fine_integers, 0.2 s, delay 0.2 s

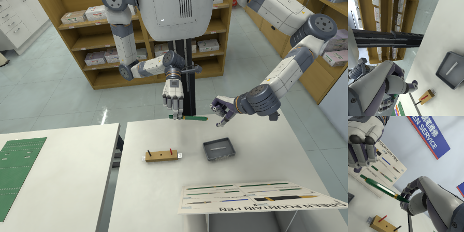R 426 -34 238, 50 -14 -85, 86 7 50, 10, tips 15 32 124, 24 57 126, 6 57 125, -10 42 56, -22 42 51. L 439 109 203, 13 -65 -75, 99 1 16, 0, tips 37 -35 122, 20 -42 64, 5 -40 64, -10 -37 59, -22 -37 55. Base. Camera 863 4 755, -64 -7 -76, 2 99 -11
42613,-3427,23795,18335,18970,3604,971,1487,3220,12412,2425,5658,12560,639,5724,12540,-997,4235,5614,-2188,4210,5099,43871,10892,20333,17966,17152,-5004,0,3741,-3537,12190,1995,-4182,6359,524,-3979,6385,-994,-3747,5860,-2211,-3749,5451,0,0,0

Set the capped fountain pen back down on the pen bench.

40163,-9806,18615,19038,20730,3165,0,1608,4543,12004,2283,5013,12340,592,5106,12260,-1043,4183,5679,-2153,4212,5085,43106,19032,22439,17978,17149,-4996,0,3741,-3737,12090,1996,-4181,6370,524,-3981,6376,-1003,-3768,5927,-2194,-3752,5450,0,0,1
